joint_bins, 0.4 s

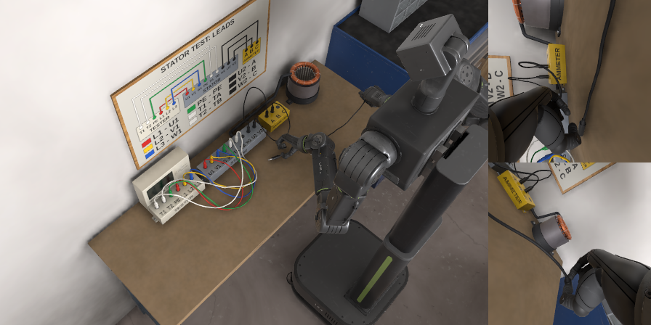R joints -42 36 -13 133 -45 -49 55, 324 -285 948, 38 -34 -86, 92 5 39, 2, tips 14 28 91, 16 48 92, 6 38 52, -8 35 47, -18 35 43. L joints -1 9 -45 98 -45 -68 14, 428 86 874, 31 62 -72, -90 45 0, 8, tips 14 -25 90, 15 -54 92, 5 -37 63, -8 -34 55, -18 -33 50. Torso joints 881. Base. Camera -161 885 2383, 37 -38 -85, -71 -70 1

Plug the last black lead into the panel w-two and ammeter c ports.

128 127 128 127 126 129 128 0 129 129 127 128 128 128 128 128 128 128 128 128 128 128 128 128 128 128 128 127 128 128 24 128 128 128 128 128 128 128 128 128 128 128 128 128 128 128 128 128 128 128
